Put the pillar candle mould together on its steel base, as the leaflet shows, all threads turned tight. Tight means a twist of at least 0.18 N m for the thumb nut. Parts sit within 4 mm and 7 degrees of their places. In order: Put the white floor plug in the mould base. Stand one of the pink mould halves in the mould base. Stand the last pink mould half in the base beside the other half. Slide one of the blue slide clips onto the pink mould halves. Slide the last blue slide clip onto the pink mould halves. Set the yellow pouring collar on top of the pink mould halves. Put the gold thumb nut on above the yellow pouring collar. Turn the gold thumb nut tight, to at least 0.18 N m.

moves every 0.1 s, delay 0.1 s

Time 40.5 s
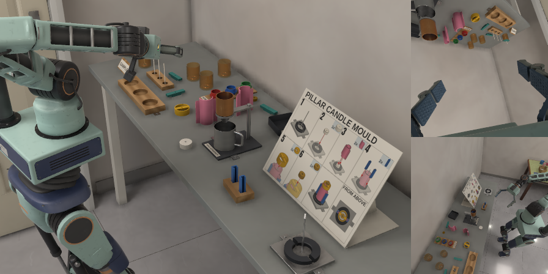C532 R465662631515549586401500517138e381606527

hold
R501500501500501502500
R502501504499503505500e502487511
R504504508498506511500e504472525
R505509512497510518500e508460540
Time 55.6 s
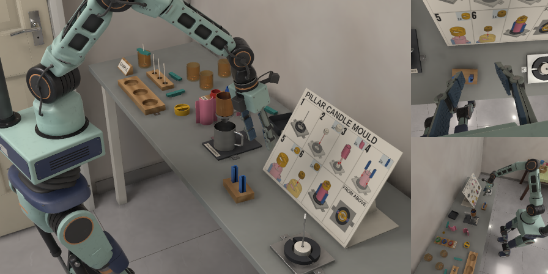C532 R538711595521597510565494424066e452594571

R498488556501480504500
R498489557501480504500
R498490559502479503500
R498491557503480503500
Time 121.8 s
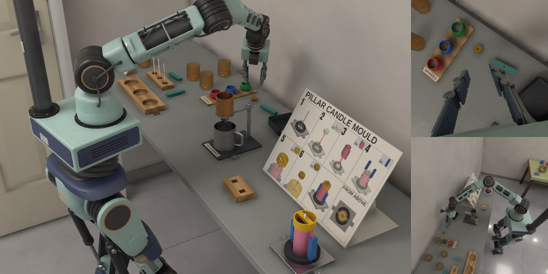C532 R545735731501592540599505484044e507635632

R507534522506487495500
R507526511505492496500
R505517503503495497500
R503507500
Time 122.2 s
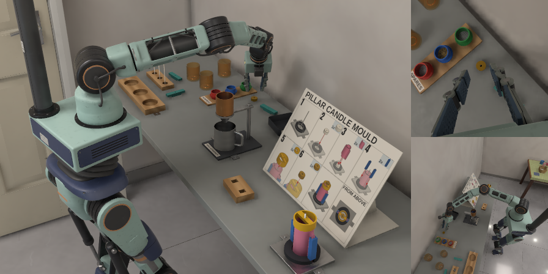C532 R547750742498588547600499505044e509654638

hold
R500500500
hold
R500501500
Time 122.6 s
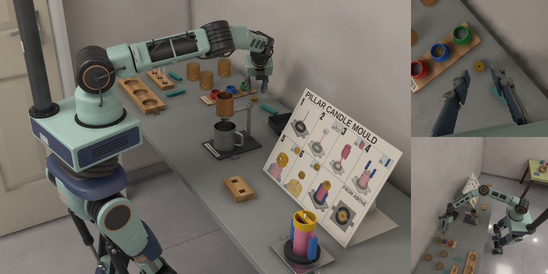C532 R547751742499588548600498506044e509654638

R500505503
R499510506500499501500
R499518510
R500520511500500501500
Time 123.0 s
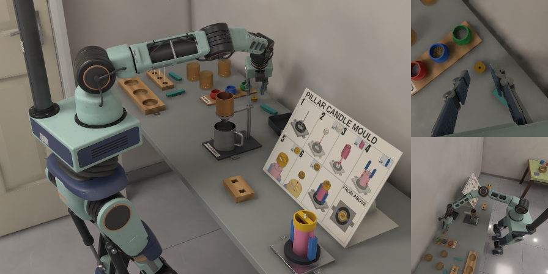C532 R547755745497588548600499507044e508659641

R498518510500500501500
R499512507
R500507504
R500504502
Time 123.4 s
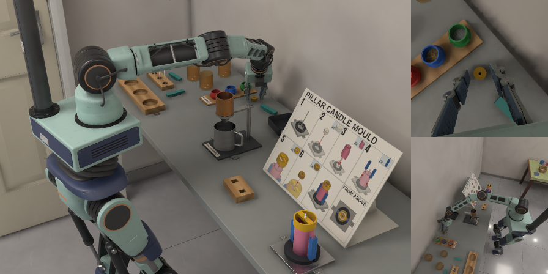C532 R547761748496588548600500507044e506664645

hold
hold
R500500500500500500470
hold
hold
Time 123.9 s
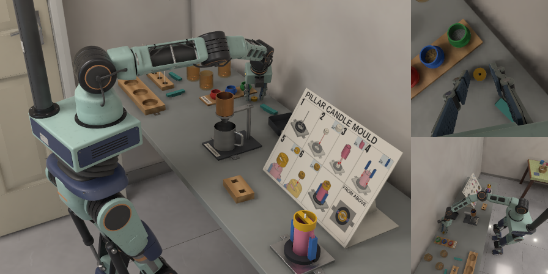C532 R547761748497588548600500507042e506665646

R500500500
hold
hold
hold
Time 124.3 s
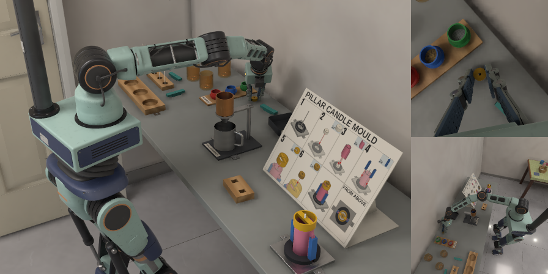C532 R547761748497588548600500507025e506665646

hold
R500494500
R500485498
R500472493500501500500e506478488
R500462486499502501500e507470480
